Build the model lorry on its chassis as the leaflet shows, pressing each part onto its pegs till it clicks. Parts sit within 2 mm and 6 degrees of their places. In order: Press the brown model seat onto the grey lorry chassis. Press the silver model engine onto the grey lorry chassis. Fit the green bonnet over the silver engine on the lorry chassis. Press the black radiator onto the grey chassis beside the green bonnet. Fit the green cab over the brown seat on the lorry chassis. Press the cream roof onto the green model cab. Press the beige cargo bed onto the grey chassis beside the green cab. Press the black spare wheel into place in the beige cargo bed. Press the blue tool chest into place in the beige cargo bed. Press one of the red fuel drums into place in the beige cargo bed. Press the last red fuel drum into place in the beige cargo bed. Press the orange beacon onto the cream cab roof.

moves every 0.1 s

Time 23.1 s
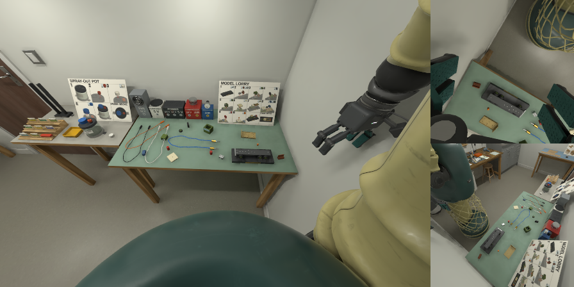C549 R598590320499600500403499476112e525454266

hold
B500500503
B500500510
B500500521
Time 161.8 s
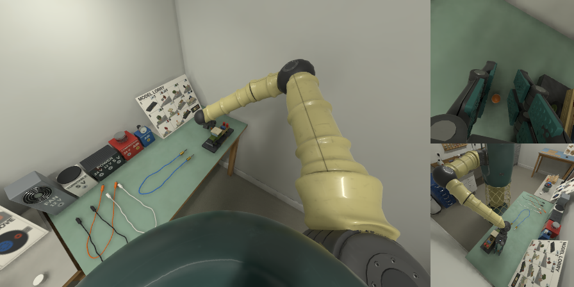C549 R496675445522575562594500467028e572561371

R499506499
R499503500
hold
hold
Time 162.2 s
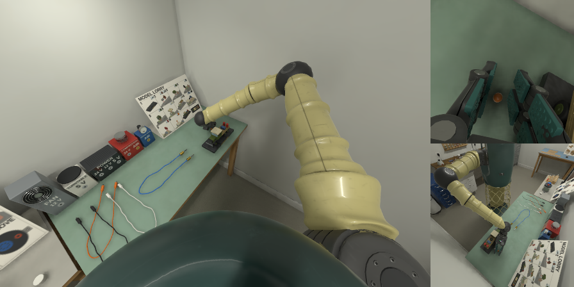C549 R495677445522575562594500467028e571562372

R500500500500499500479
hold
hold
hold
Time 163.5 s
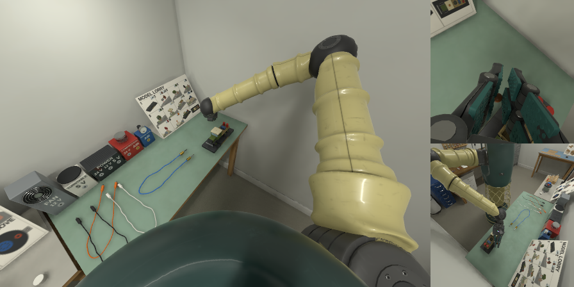C549 R498649435504575566600500493011e589543364

R511475459499486500500
R512485456499485500500
R513495457499486500500
R509509469499490500500
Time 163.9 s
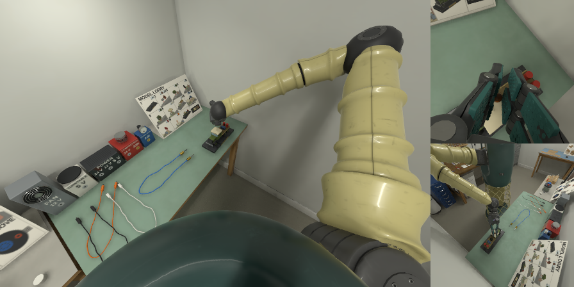C549 R503643416491575566599500514011e606536356

R504519485500493500500
R501516495
R500506499
hold
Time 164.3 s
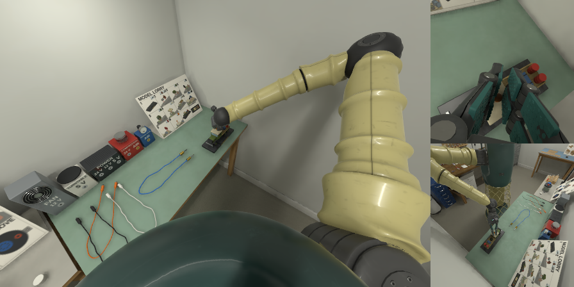C549 R504649414488575565598500518011e609539356

hold
hold
R499500500
R498499500
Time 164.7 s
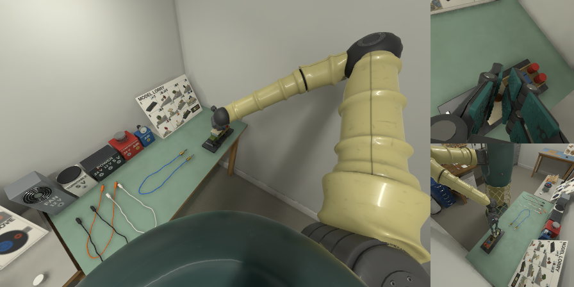C549 R504649414488575565598500518011e609540356

R497499500
hold
hold
hold
R500502499
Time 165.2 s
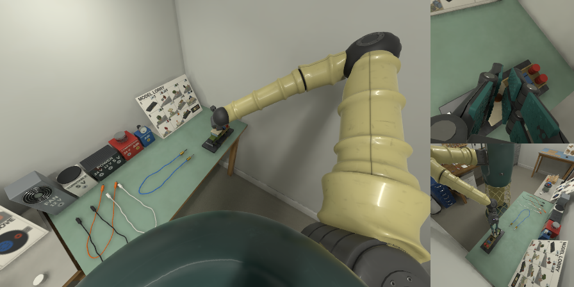C549 R503649414488575565598500518011e608539356

R500504499
R500503500
R500501500
hold
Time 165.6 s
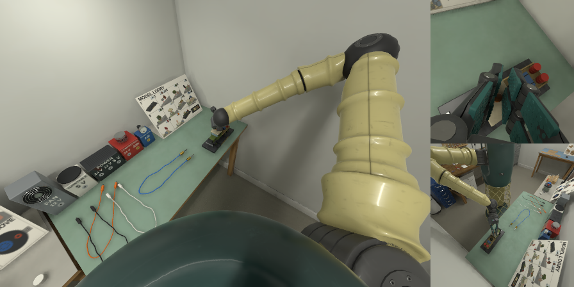C549 R503650414488575565598500518011e608540356

R500500499
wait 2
R500500500
hold
R500501500
R500502500
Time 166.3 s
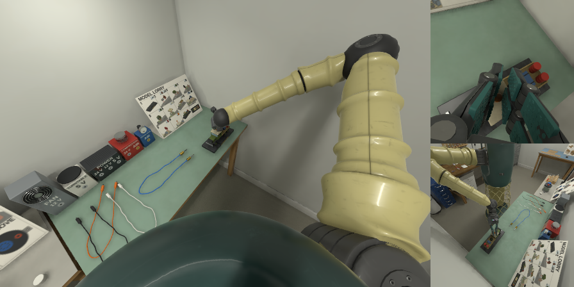C549 R503650414488575565598500518011e608540356

R500502500
R500503500
R499504499
R499504500
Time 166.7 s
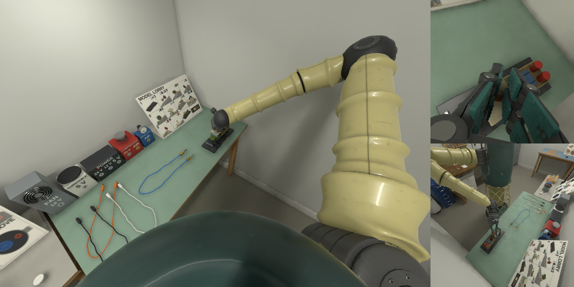C549 R503652414488575565598500518011e608541357

R500503500
R499503500
hold
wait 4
R499502501499500500514
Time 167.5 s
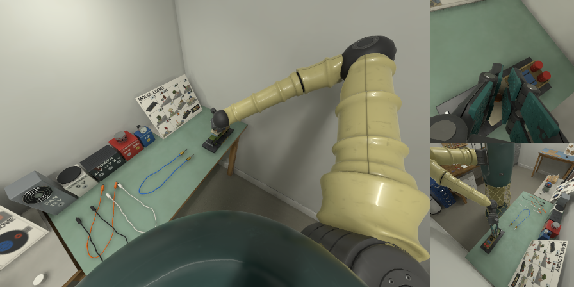C549 R503652414488575565598500518011e607542357

R499500501499500500510
hold
R500500500
hold
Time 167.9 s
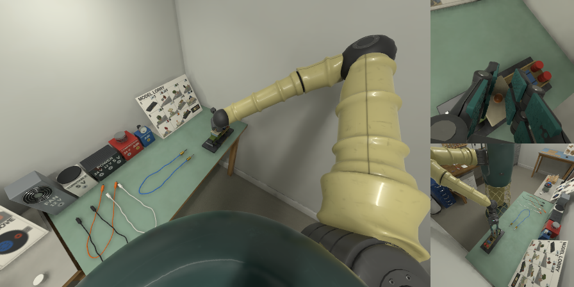C549 R503652414488575564598500518021e608541357

hold
hold
hold
R501487500
R501473500
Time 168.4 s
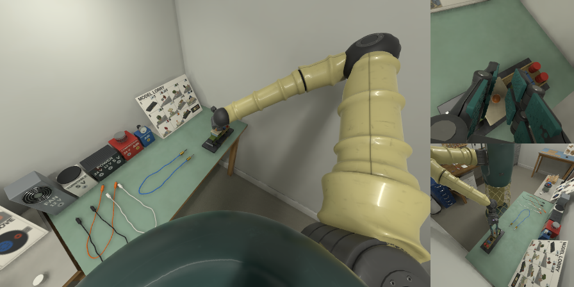C549 R504648414488575565598500518021e608540356

R500462498
R500458495500500500540
R502459489500500500540
R505462483500500500540
